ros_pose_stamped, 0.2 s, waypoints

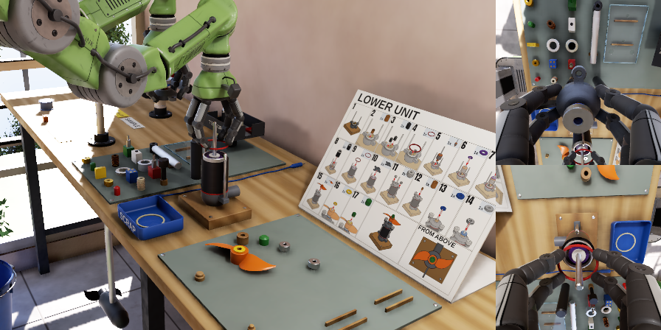R 569 36 168, -1 -1 -100, -100 0 1, 35, tips 19 -25 146, 18 26 147, -18 26 147, -18 -27 147. L 550 240 221, 0 1 -100, 100 1 0, 42, tips 18 29 146, 18 -29 147, -18 -30 147, -18 30 147. Base. Camera 20 -906 555, 52 77 -38, 84 -55 4
right_pose: {position: {x: 0.5694, y: 0.0361, z: 0.1678}, orientation: {x: 0.706, y: -0.709, z: 0.000, w: 0.006}}
right_gripper: {position: 0.0351}
right_thumb: {thumb_x: 0.0192, thumb_y: -0.0247, thumb_z: 0.1461}
right_index: {index_x: 0.0184, index_y: 0.0264, index_z: 0.1468}
right_middle: {middle_x: -0.0184, middle_y: 0.0256, middle_z: 0.1467}
right_ring: {ring_x: -0.0184, ring_y: -0.0271, ring_z: 0.1472}
left_pose: {position: {x: 0.5500, y: 0.2396, z: 0.2206}, orientation: {x: -0.704, y: -0.710, z: -0.003, w: 0.000}}
left_gripper: {position: 0.0424}
left_thumb: {thumb_x: 0.0185, thumb_y: 0.0290, thumb_z: 0.1463}
left_index: {index_x: 0.0184, index_y: -0.0294, index_z: 0.1467}
left_middle: {middle_x: -0.0184, middle_y: -0.0304, middle_z: 0.1466}
left_ring: {ring_x: -0.0184, ring_y: 0.0301, ring_z: 0.1467}
base: {forward: 0.0000, left: 0.0000, turn_left: 0.000}

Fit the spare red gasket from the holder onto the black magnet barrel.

right_pose: {position: {x: 0.5691, y: 0.0339, z: 0.1509}, orientation: {x: 0.702, y: -0.712, z: 0.000, w: 0.000}}
right_gripper: {position: 0.0204}
right_thumb: {thumb_x: 0.0188, thumb_y: -0.0172, thumb_z: 0.1439}
right_index: {index_x: 0.0184, index_y: 0.0142, index_z: 0.1432}
right_middle: {middle_x: -0.0184, middle_y: 0.0135, middle_z: 0.1432}
right_ring: {ring_x: -0.0184, ring_y: -0.0143, ring_z: 0.1431}
left_pose: {position: {x: 0.5496, y: 0.2387, z: 0.2215}, orientation: {x: -0.702, y: -0.712, z: -0.001, w: 0.002}}
left_gripper: {position: 0.0283}
left_thumb: {thumb_x: 0.0186, thumb_y: 0.0205, thumb_z: 0.1445}
left_index: {index_x: 0.0194, index_y: -0.0174, index_z: 0.1443}
left_middle: {middle_x: -0.0174, middle_y: -0.0164, middle_z: 0.1436}
left_ring: {ring_x: -0.0174, ring_y: 0.0160, ring_z: 0.1435}
base: {forward: 0.0000, left: -0.0002, turn_left: 0.000}
